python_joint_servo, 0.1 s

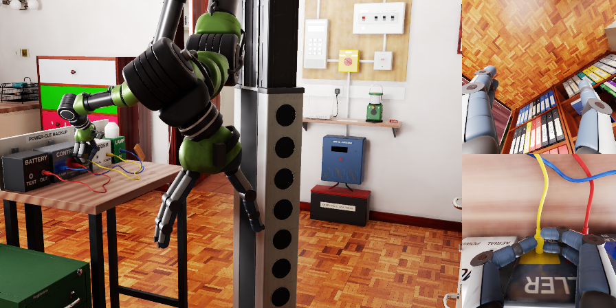R joints 39 10 67 -42 -85 -78, 361 -543 843, -3 -2 -100, 69 72 -4, 5, tips 0 -11 127, 12 10 130, -12 12 130. L joints 58 33 61 -36 -113 -67, 316 715 1007, 0 0 -100, -100 0 0, 126, tips 0 75 145, 12 -74 147, -12 -74 147. Torso joints 795. Base. Camera 550 1373 1261, -37 -91 -20, -93 37 1
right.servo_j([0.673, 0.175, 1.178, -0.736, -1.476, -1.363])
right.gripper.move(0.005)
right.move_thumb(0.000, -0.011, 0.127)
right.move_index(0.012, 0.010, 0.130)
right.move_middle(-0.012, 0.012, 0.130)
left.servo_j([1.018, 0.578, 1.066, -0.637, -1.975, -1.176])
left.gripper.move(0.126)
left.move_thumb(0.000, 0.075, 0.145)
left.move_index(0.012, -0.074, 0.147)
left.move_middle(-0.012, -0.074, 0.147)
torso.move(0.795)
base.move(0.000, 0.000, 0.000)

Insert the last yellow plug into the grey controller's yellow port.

right.servo_j([0.673, 0.176, 1.174, -0.736, -1.476, -1.361])
right.gripper.move(0.010)
right.move_thumb(0.000, -0.015, 0.127)
right.move_index(0.012, 0.014, 0.131)
right.move_middle(-0.012, 0.015, 0.130)
left.servo_j([1.018, 0.577, 1.068, -0.637, -1.976, -1.177])
